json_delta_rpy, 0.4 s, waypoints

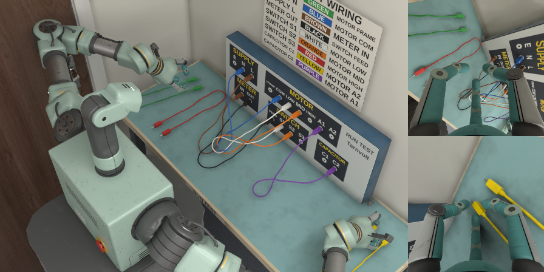R 631 -365 20, 77 2 -64, -64 -1 -77, 28, tips 0 -22 146, 19 10 146, -19 11 146. L 486 366 200, 65 6 -76, 76 7 65, 30, tips 0 23 147, 20 -11 146, -20 -11 147. Base. Camera -261 -752 1411, 40 54 -75, 78 -62 -3

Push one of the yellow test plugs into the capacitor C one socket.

{"right": {"position": {"x": -0.1, "y": 0.1, "z": -3.3}, "grip": 0.05, "thumb": {"thumb_x": 0.0, "thumb_y": 32.7, "thumb_z": -17.5}, "index": {"index_x": -37.5, "index_y": -20.4, "index_z": -27.5}, "middle": {"middle_x": 37.6, "middle_y": -21.5, "middle_z": -27.5}}, "left": {"position": {"x": 0.1, "y": 0.0, "z": 0.0}, "thumb": {"thumb_x": 0.0, "thumb_y": -0.4, "thumb_z": -0.7}, "index": {"index_x": -0.7, "index_y": 0.5, "index_z": -0.6}, "middle": {"middle_x": 0.8, "middle_y": -0.1, "middle_z": -0.6}}}
